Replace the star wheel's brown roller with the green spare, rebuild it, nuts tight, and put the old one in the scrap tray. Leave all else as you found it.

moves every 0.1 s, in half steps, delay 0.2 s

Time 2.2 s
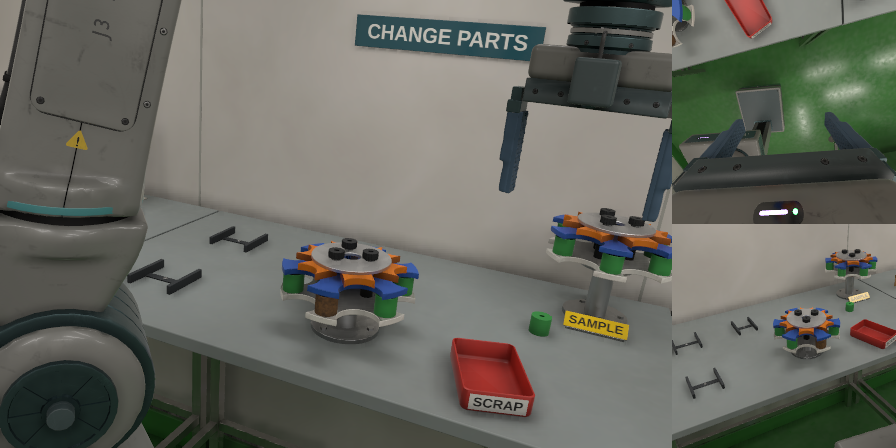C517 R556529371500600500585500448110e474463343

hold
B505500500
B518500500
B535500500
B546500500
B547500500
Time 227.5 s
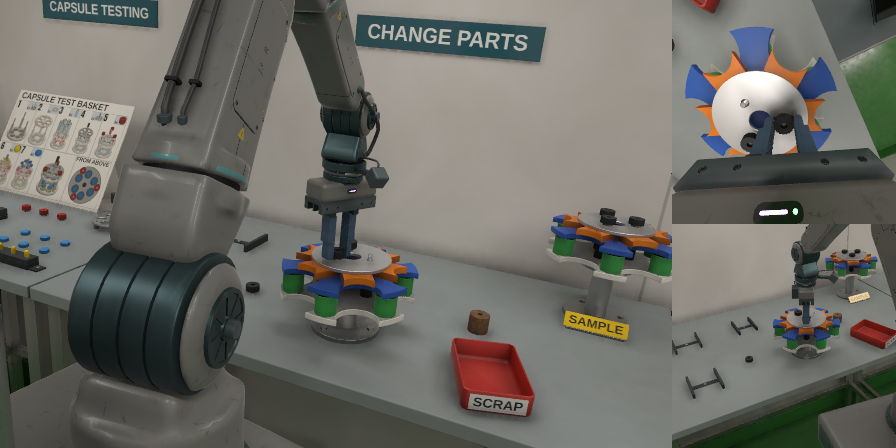C517 R508584470500600501415501447025e483474403

R504508496498528502510
hold
R502508496
hold
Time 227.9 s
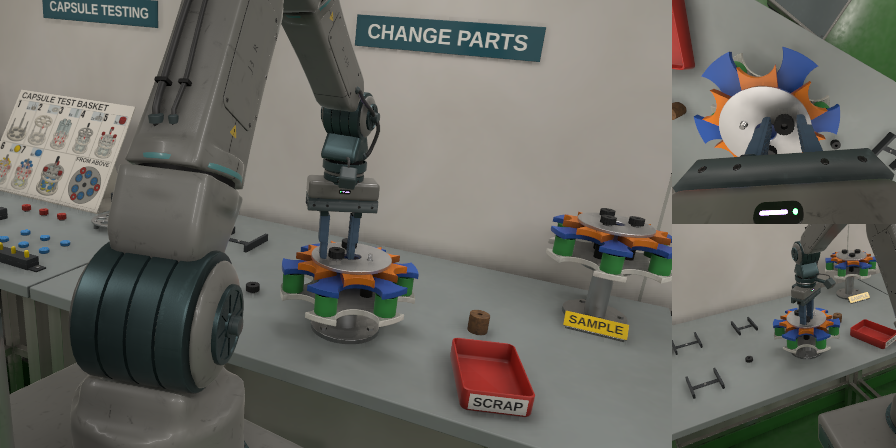C517 R509585470500600500401500488035e480475405

R498502500500492500500
R500500500500450500500
R498500502500404500500
R498500502500382500500
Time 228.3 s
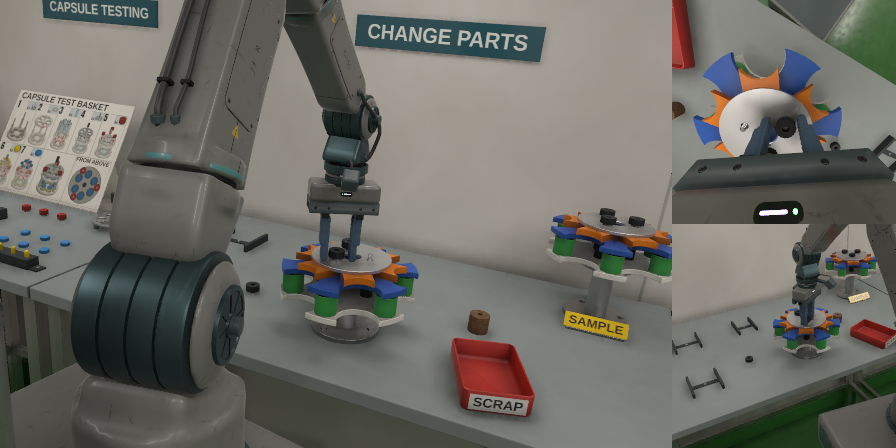C517 R509585469500600500403500474035e481475404

R500500500502378500500
R500500500502378500500
R502500500500378500500
R502500500500378500500e536502490
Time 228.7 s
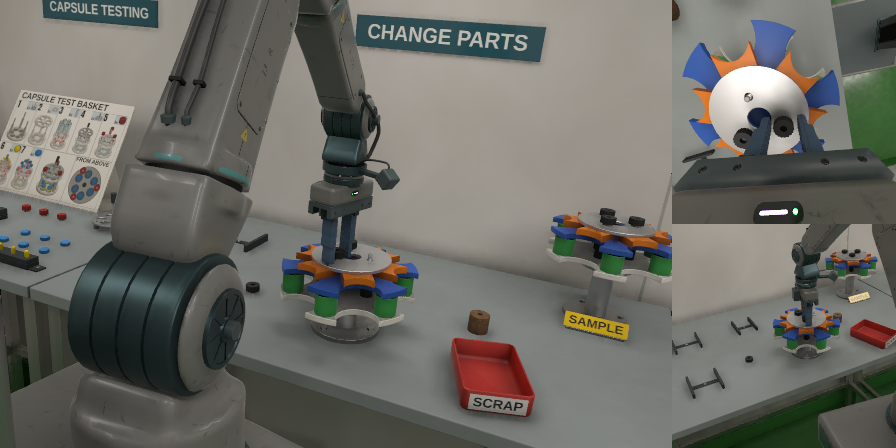C517 R508585470500600500449500414035e484475403

R500500500500378500500
R500498500500378500500
R500500502500376500500
R500500500500376500500
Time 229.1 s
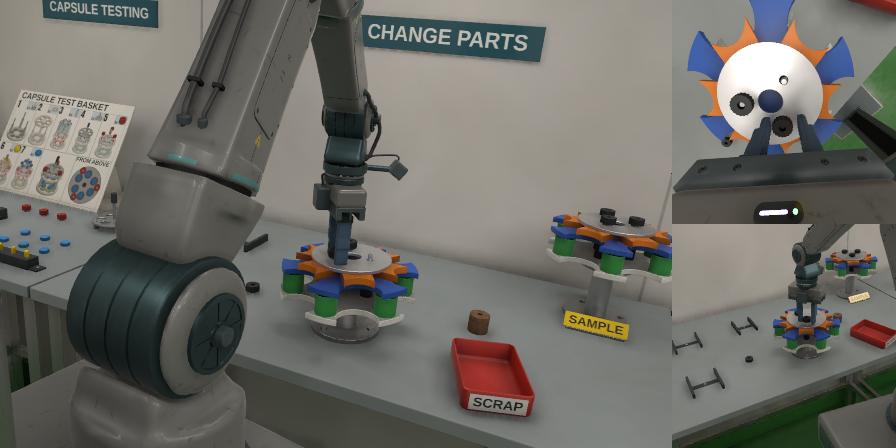C517 R508585469500600500545500411035e492475400

R500500498500378500500
R500498500500378500500
R500498502502378500500
R500500500502378500500
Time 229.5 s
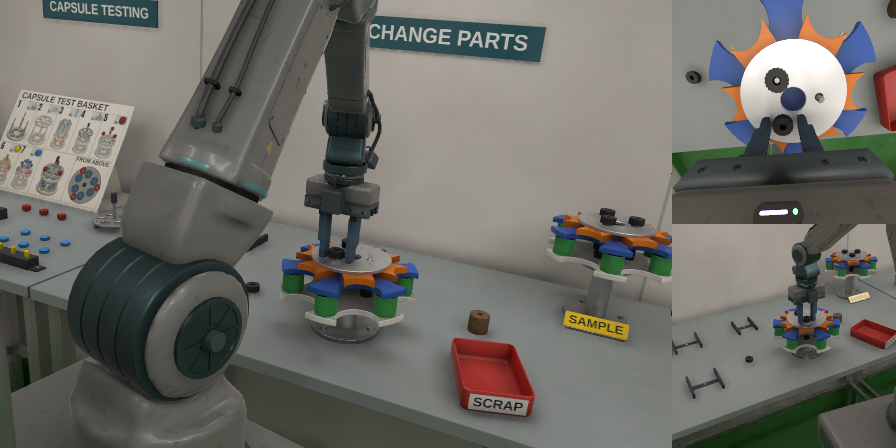C517 R508585470500600500598500480035e498476398

R500500498500378500500
R500498500500378500500
R500498502502378500500e542514488
R500500500502378500500
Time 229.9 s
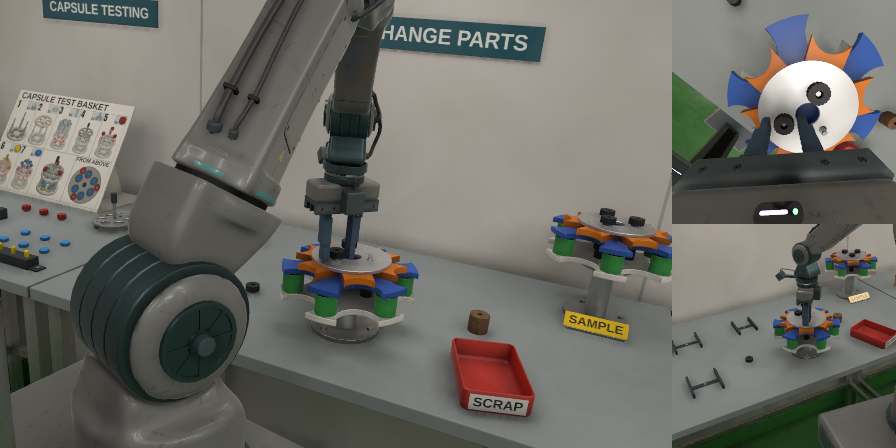C517 R509585470500600500584500555035e503477397

R502500500502378498500
R500500500502378498500
R500498500500378498500
R500498500500378498500
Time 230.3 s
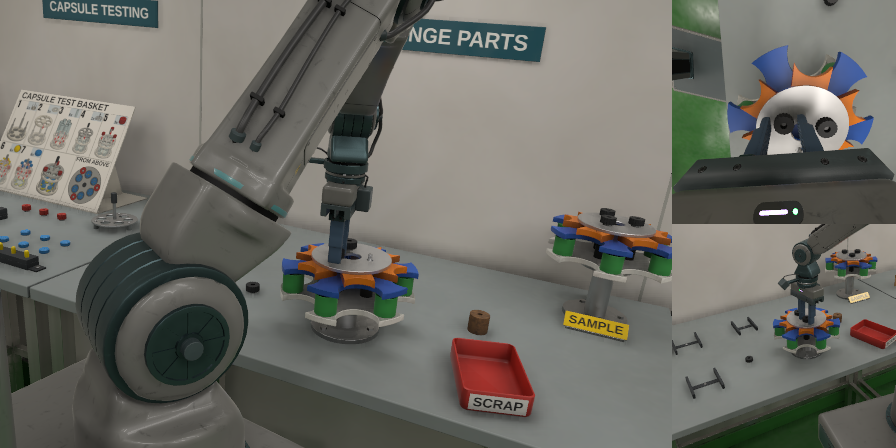C517 R508585470500600500498500600035e514481394

R500500500502386500500
R500500500502428500500e534520492
R502500500500474500500
R500500500
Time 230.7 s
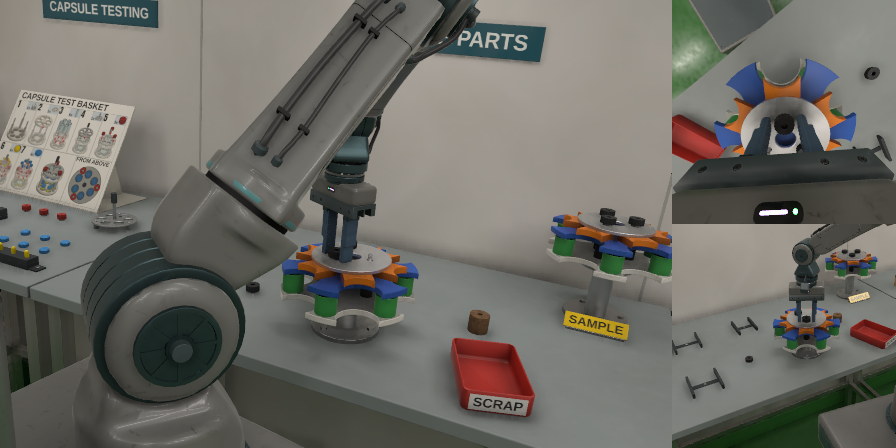C517 R509585470500600500430500572035e522486392

hold
R500500498500500500464
hold
R500500500
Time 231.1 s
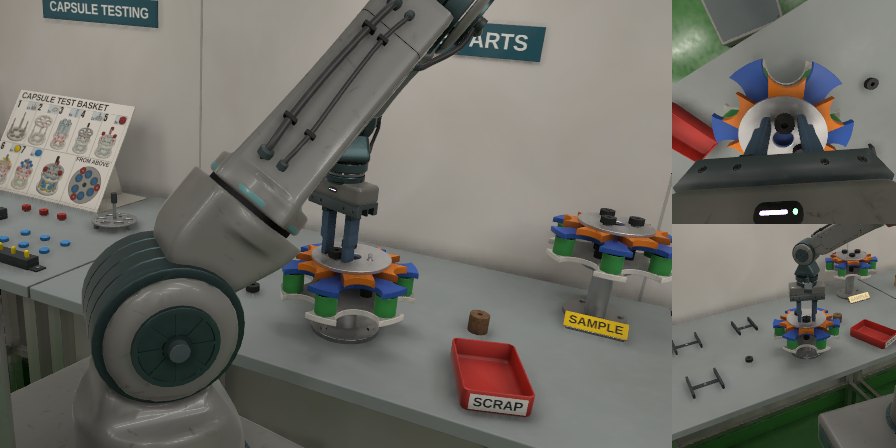C517 R509585470500600500429500570028e523486392

hold
R502500498500508500500
R502500498500546500500
R500500498500586500500
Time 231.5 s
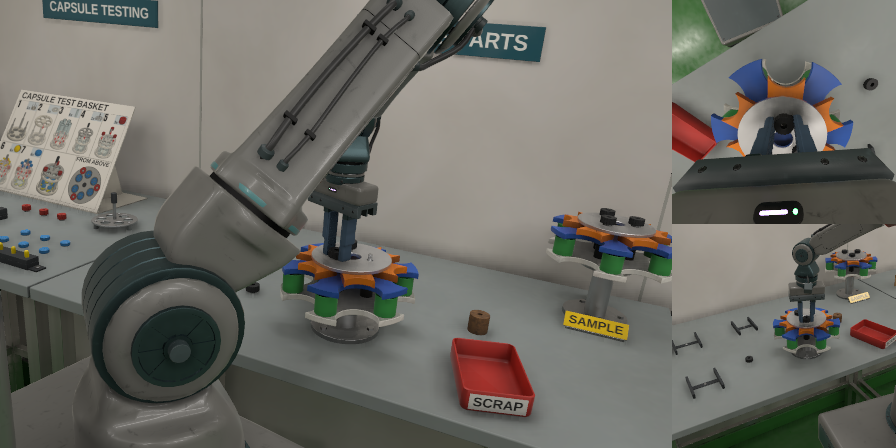C517 R508585470500600500430500572025e522486392

R500502498498606502500
R500502498498612502500
R500502498498612502500
R500502498498612500500
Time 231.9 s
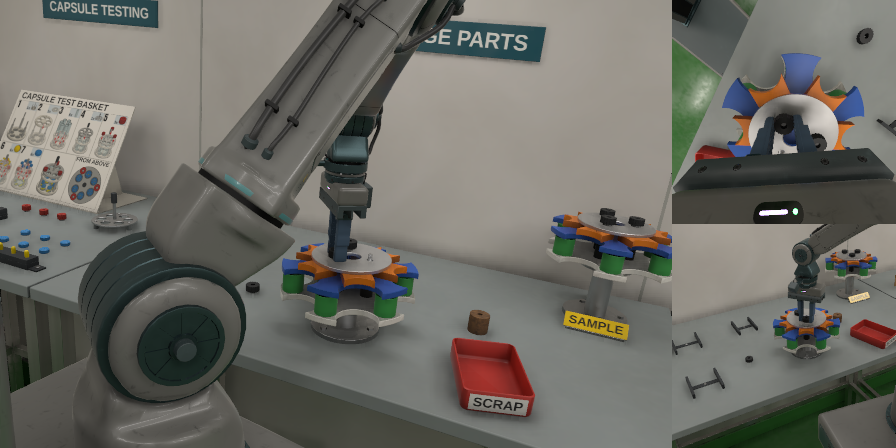C517 R508585470500600500492500600025e515481394

R500502498498612500500
R500504498498612502500
R502504498498610502500e474494510
R502504498498610502500
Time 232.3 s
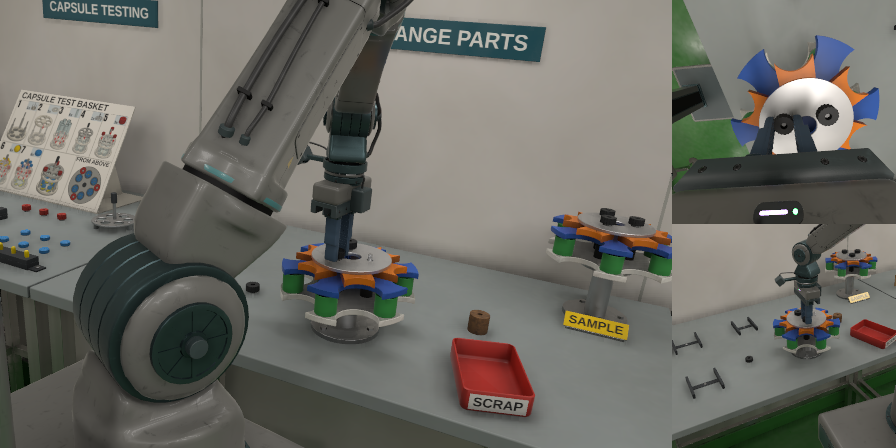C517 R508584470500600501568499574025e506478396

R502504498498610502500
R502504498498610502500
R502504498498610502500
R502506498498610502500
